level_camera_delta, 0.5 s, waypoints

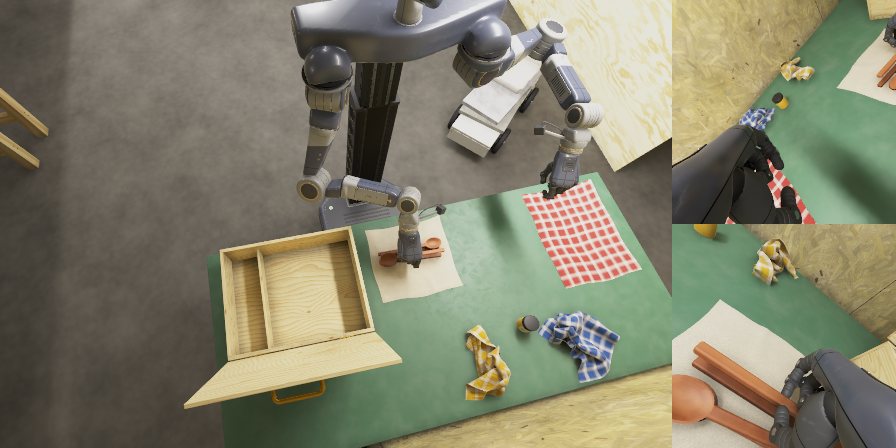R 247 1175 373, 1 100 1, 14 0 -99, 2, tips 18 34 106, 19 58 108, 6 44 64, -10 42 57, -21 42 52. L 641 998 538, 0 100 0, 11 0 99, 11, tips 18 -28 107, 17 -65 108, 7 -43 74, -10 -40 66, -21 -39 59. Base. Camera 2060, 0 92 39, 100 0 0

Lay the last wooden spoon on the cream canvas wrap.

R499504500500500500498t500502499i501495497m500500500r500500500l501499501 L500500500500500500499t500500500i500499500m500500500r500500500l500500500 B500500500
